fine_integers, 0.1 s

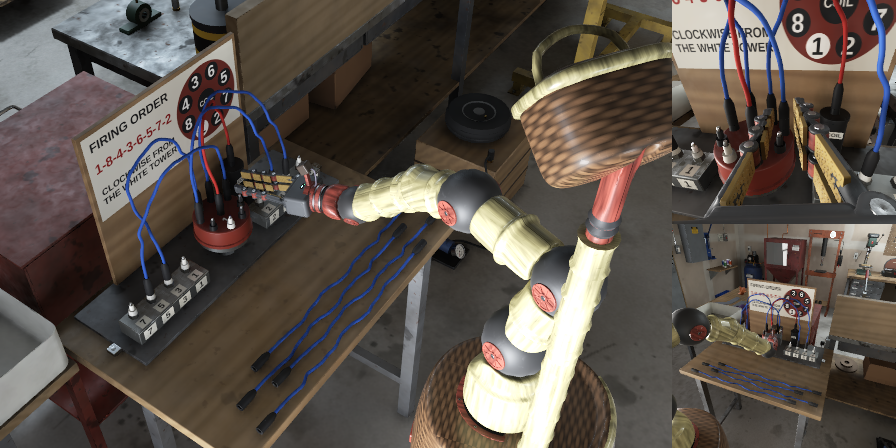R 700 -318 190, 98 -10 -15, -10 -99 1, 25. Base. Camera 52 937 1440, 23 -67 -70, -95 -32 0
70035,-31792,19005,23217,-1044,19978,2540,0,0,0

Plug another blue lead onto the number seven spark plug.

65255,-29356,19603,23279,1922,19241,2542,9,5,1
